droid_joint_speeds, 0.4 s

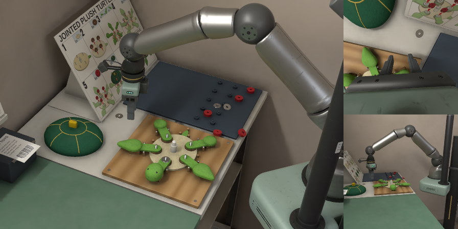R joints -48 43 -3 80 3 58 -20, 466 434 62, -1 0 -100, 89 -45 0, 37. Torso joints 453. Base. Camera -821 904 1104, 72 -34 -61, -38 -92 6

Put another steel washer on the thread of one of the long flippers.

[0.12, 0.46, -0.08, -0.73, 0.09, 0.27, -0.18, 0.66, -0.002, 0.000, 0.000, 0.000]
